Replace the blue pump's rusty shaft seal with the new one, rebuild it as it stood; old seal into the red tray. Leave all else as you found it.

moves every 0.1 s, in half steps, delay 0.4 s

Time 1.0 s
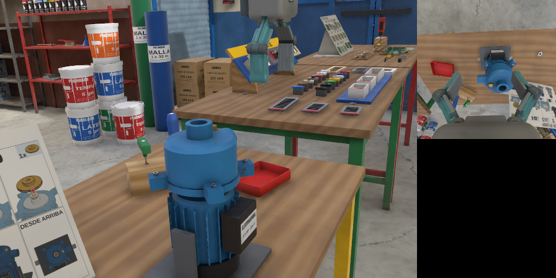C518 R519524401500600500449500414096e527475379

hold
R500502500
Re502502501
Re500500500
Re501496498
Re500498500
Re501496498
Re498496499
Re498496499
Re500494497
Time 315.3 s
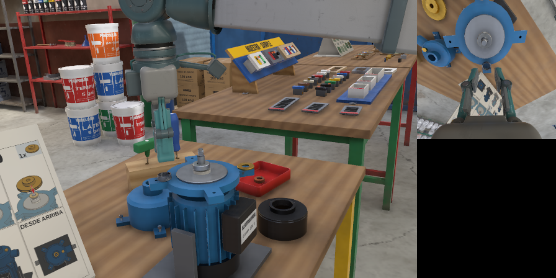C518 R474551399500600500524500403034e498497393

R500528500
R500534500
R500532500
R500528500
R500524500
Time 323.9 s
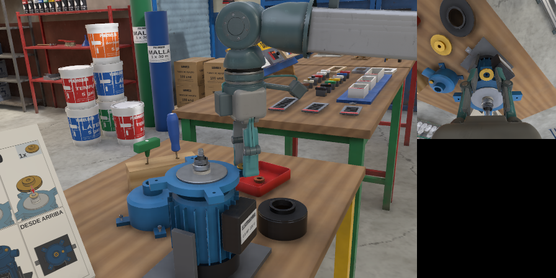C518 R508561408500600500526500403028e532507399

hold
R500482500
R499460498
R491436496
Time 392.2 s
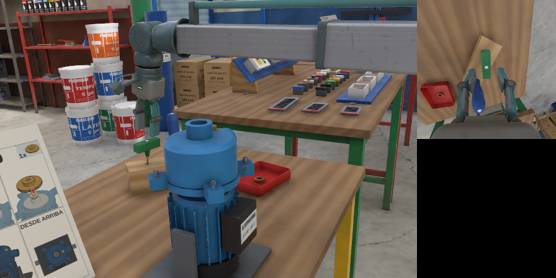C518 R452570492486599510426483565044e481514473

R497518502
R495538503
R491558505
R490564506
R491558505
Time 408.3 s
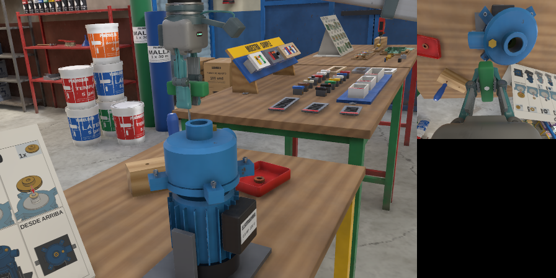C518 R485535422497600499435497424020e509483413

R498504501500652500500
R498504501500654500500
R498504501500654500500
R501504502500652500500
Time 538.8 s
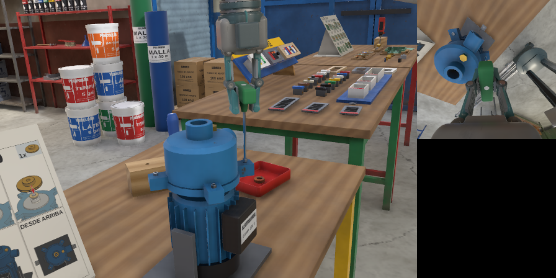C518 R508535408501600498600499494020e530484400

R500502500500652500500
R500502500500650500500
R500502500500650500500
R500502500500650500500
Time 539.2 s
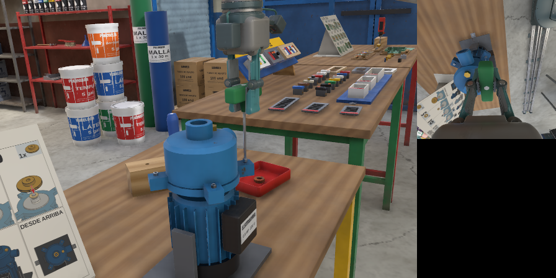C518 R508535408499600498559499419020e531484400

R500502500500650500500
R500502500500650500500
R500502500498652501500
R500502500498652501500
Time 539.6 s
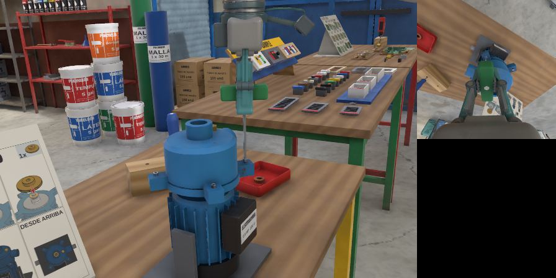C518 R508535408497600499475499403020e532484400

R500502500500650500500
R499502498499650498500
R499502498499650498500
R500502500500650500500
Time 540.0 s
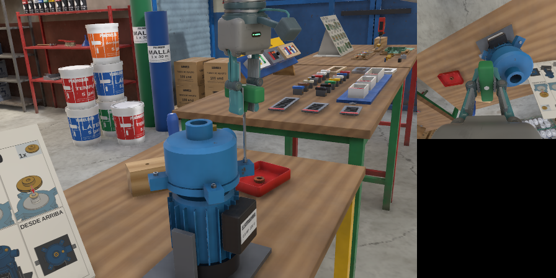C518 R508535408497600501409498458020e532484399

R500502500500650500500
R500502500500650500500
R500502500498648501500
R500502500500636500500
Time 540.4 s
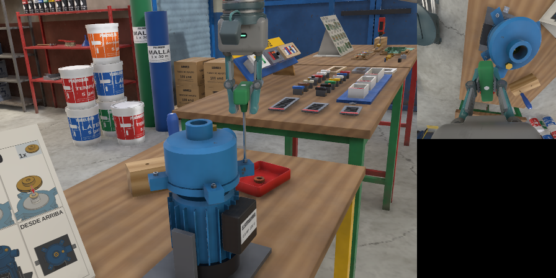C518 R508535408499600503410498543020e531484398

R500500500500618500500
R500492500500578500500
R500484500500534500500
R500482500500474500500
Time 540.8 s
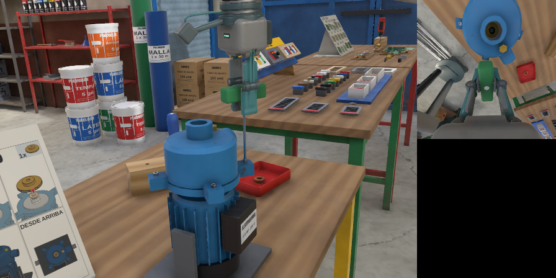C518 R508535408501600502475498597020e530484398

R500488500500424500500
R500496500500386500500
R500498500500366500500
R500500500500356500500
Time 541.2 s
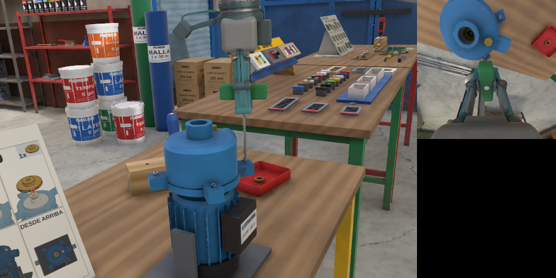C518 R508534408502600502516498599020e529482399

R500500500500352500500
R500500500500350500500
R500500500500350500500
R500498500500350500500
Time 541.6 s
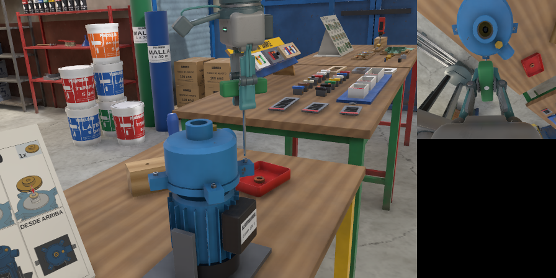C518 R508533408501600503453498588020e530482398

R500500500500350500500
R502500499500350500500
R502500499500350500500
R502500499500348500500
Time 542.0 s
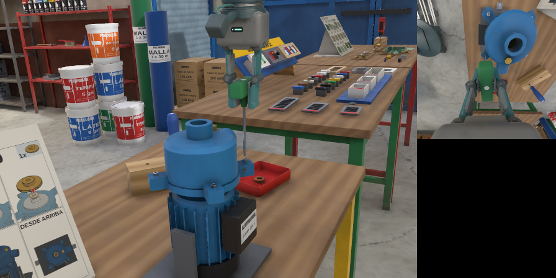C518 R508533408498600502402498520020e532482398

R500500500500348500500
R500500500500350500500
R500500500500350500500
R500498500500350500500
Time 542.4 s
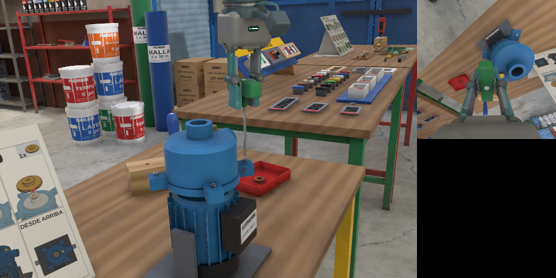C518 R508533408497600500422498437020e532482399

R500498500500350500500
R500498500500350500500
R500500500500350500500
R500500500500348500500
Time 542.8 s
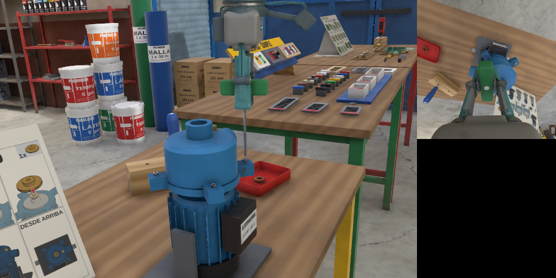C518 R508533408498600498499498400020e532482400

R500500500500348500500
R500500500501348502500
R500500500501350502500
R500502500500350500500
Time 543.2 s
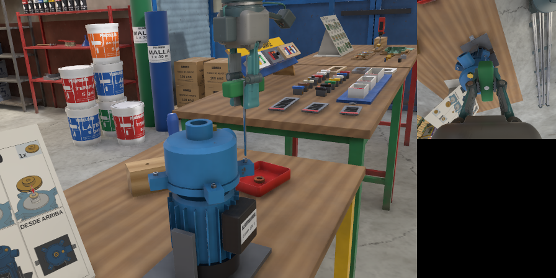C518 R508533408500600497577498436020e530482401

R498502501500354500500
R498504501500370500500
R500504500500392500500
R500510500500430500500
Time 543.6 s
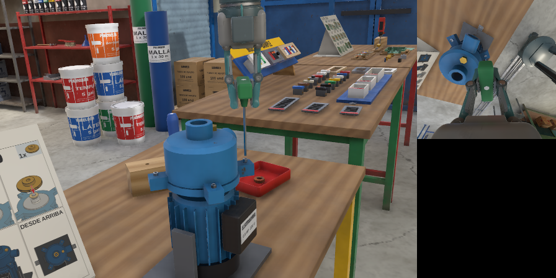C518 R508533408502600499598498519020e530482400

R500514500
R500512500
hold
hold
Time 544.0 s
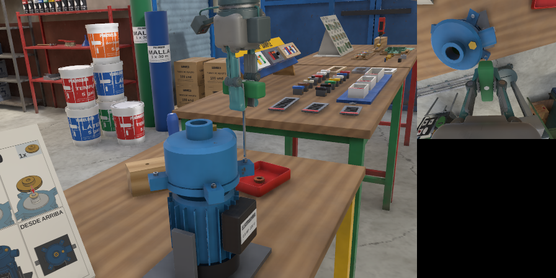C518 R508534408503600500561498580020e529483399

R500502500500534500500
R500502500500570500500
R500502500500608500500
R500502500500632500500
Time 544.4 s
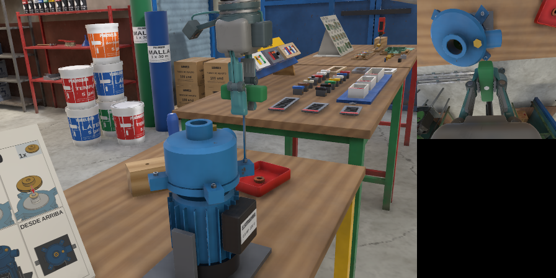C518 R508535408502600501553498585020e529484399

R500502500500644500500
R500502500500648500500
R500502500500650500500
R500502500500650500500
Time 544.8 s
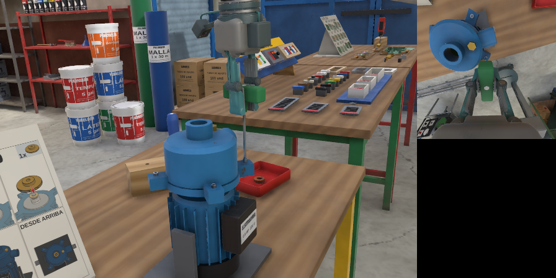C518 R508535408502600500583498556020e529484400

R502502499500650500500
R502502499500650500500
R500502500499650498500
R500502500497650499500
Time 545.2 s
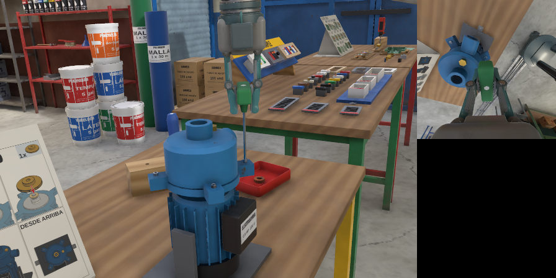C518 R508535408501600498596499472020e530484400

R500502500499652498500
R501502497500652500500
R501502497500650500500
R500502500500650500500
